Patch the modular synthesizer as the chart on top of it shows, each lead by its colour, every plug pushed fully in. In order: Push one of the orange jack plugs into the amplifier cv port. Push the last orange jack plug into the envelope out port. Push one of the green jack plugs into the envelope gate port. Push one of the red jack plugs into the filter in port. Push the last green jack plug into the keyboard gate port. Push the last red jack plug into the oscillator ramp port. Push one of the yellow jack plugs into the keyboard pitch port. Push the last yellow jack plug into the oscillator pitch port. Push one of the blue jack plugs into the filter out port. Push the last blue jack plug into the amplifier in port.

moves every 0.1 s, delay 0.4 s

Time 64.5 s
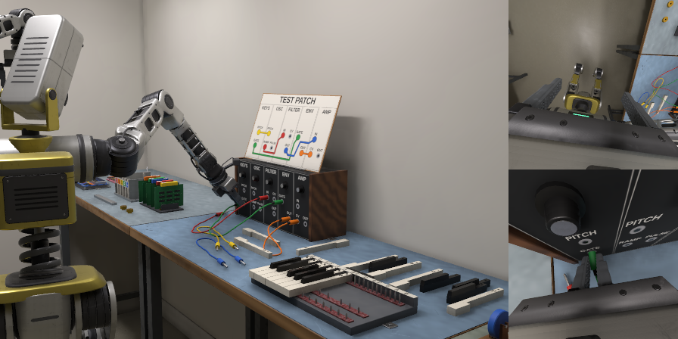C509 R487611752553576537556501417013e425520692 L330511671500600500592500540109e296485615

R501500501501500500500
R500500500
hold
R500500500
hold
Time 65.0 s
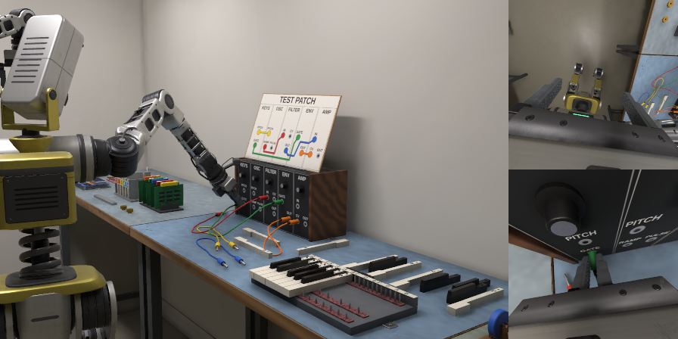C509 R487611752553576537556501417013e424519692 L331511671500600500592500540109e296485615

hold
R499500500500500500515
hold
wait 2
R499498499
R497495498
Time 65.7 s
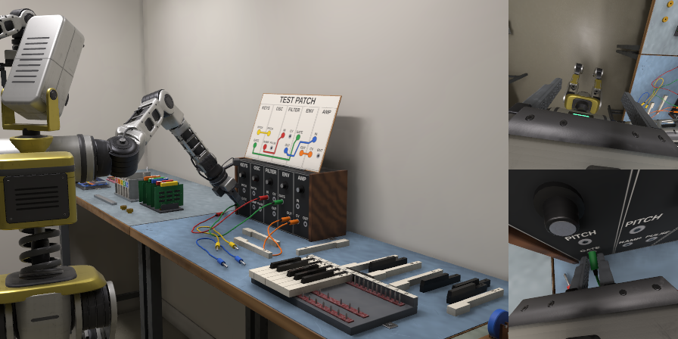C509 R486611752553576537556501417028e424519692 L330511671500600500592500540109e296485615

R491491498500499500500
R482488498499497500500
R473488501499492500500
R466491506499486500500
R467498510500483500500
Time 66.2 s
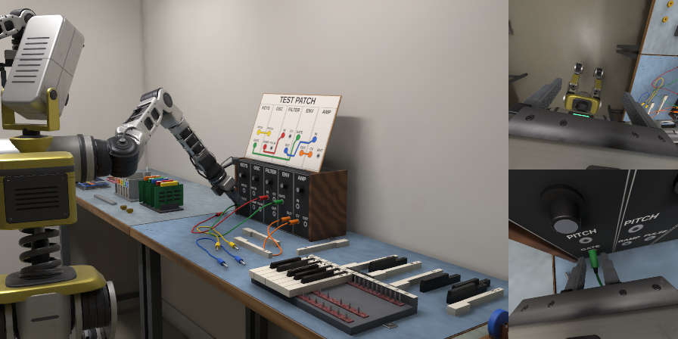C509 R484609751553576538557501418028e422517692 L331511671500600500592500540109e296485615

R472506512500481500500
R482510510499483500500
R492510507500488500500e507505502
R499507504500493501500e508504501
Re504502501
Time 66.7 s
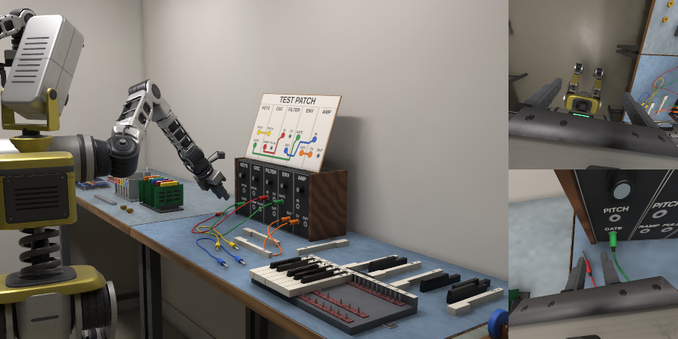C509 R468607755541576550578500437028e413512690 L330511671500600500592500540109e296485615

Re501500500
Re500500500
Re500500500
R500500500e500500500
Re500500500
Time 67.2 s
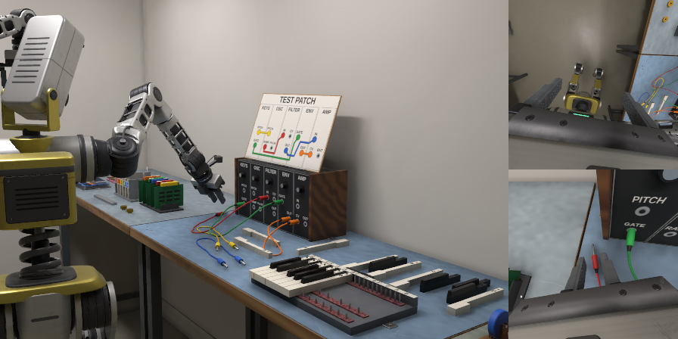C509 R467610756535577553583501444028e415514691 L330511671500600500592500540109e296485615

Re500500500
R500502500
R500507501
R501514502500501499500
R501520504500502499500
R501522504500502499500
R500520502501502500500
R500515501
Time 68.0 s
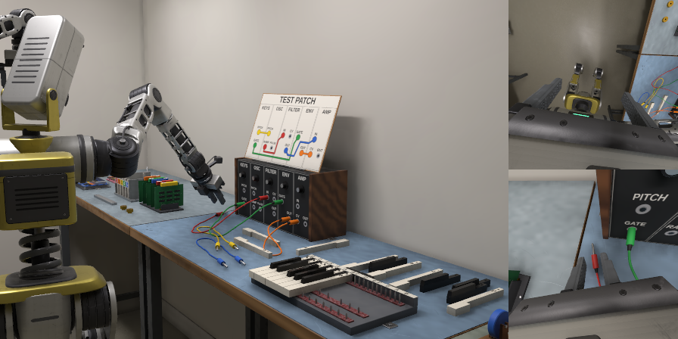C509 R467612756536577553583501444028e413517693 L330511671500600500592500540109e296485615

R500509501
R500504500
hold
hold
hold
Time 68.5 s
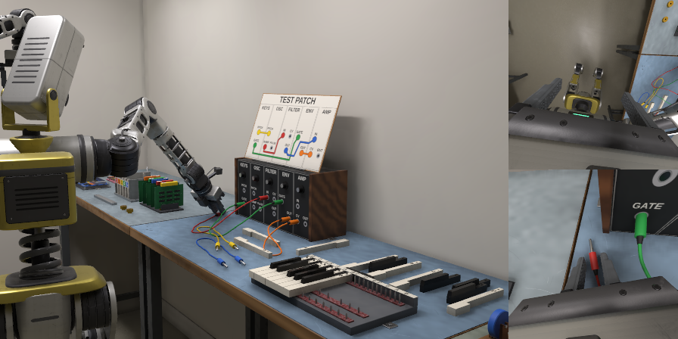C509 R467622758538576553581500441028e409527697 L330511671500600500592500540109e296485615

R500500500499500500472
hold
hold
hold
hold
hold
